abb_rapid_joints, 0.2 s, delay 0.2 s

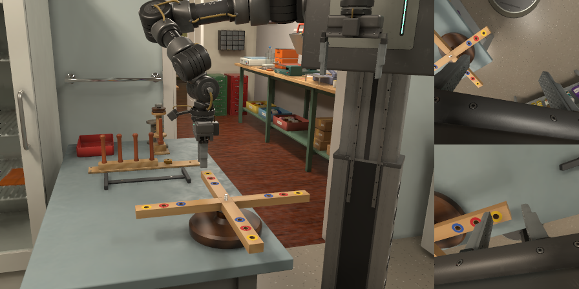R joints 76 64 -113 126 -63 -25 19, 324 -386 938, 0 0 -100, -78 -62 0, 46. L joints 128 -3 -102 128 -56 21 -137, 318 0 1215, 0 0 -100, 0 100 0, 110. Torso joints 895. Base. Camera 1265 197 1300, -84 -48 -27, -50 87 1
T_ROB_R: MoveAbsJ [76.3,64.0,-113.3,126.3,-63.2,-25.3,19.0], vmax, fine, tool0;
T_ROB_R: g_MoveTo 46.3;
T_ROB_L: MoveAbsJ [127.8,-2.7,-101.9,127.8,-55.5,21.5,-136.7], vmax, fine, tool0;
T_ROB_L: g_MoveTo 110.0;
Set_torso [895.4];
Set_base [0.0,0.0,0.0];

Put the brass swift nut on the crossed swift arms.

T_ROB_R: MoveAbsJ [69.8,84.9,-114.0,123.2,-51.6,-24.0,-4.7], vmax, fine, tool0;
